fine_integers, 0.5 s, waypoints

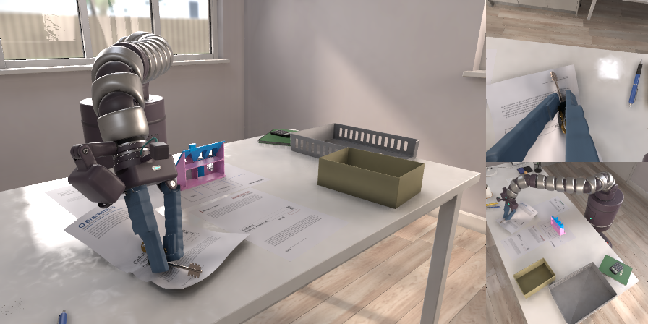R 809 -288 20, 46 -2 -89, 22 -96 14, 16. Camera 1324 -534 381, -73 61 -31, 64 77 0
80894,-28817,1993,29517,3872,7147,1584

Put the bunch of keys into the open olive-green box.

80854,-28854,2297,29462,3883,7202,683
